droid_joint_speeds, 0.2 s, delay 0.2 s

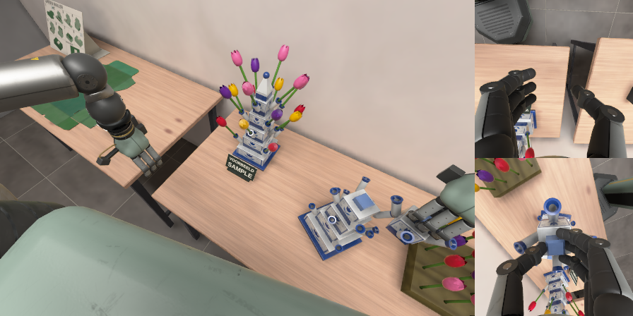R joints 133 63 -126 133 -81 16 10, 391 -313 393, 0 -1 -100, -81 58 0, 24, tips 0 -19 145, 23 12 145, 0 23 147, -23 14 145. L joints 112 84 -122 124 -80 -4 22, 367 423 276, 0 1 -100, 29 96 1, 55, tips 0 38 145, 23 -36 147, 0 -36 147, -23 -36 147. Torso joints 854. Base. Head 19 55. Camera 122 24 829, 53 19 -82, 33 -95 0

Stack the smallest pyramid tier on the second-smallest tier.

[-0.04, -0.58, 0.04, -0.39, 0.30, 0.23, 0.66, 0.93, 0.000, 0.000, 0.000, 0.000, 0.000, 0.000, 0.000, 0.000, 0.000, 0.000, 0.000, 0.000, 0.00, -0.01, 0.00, 0.00, 0.00, 0.00, 0.00, 0.55, 0.000, 0.000, 0.000, 0.000, 0.000, 0.000, 0.000, 0.000, 0.000, 0.000, 0.000, 0.000, -0.001, 0.000, 0.000, 0.00, 0.00, 0.00]
